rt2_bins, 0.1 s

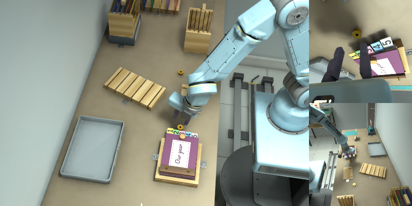R 443 142 861, 16 1 -99, -92 36 -14, 33. Camera 474 866 1859, 7 -62 -78, -99 -14 3

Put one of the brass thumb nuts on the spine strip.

0 127 127 124 125 138 148 139
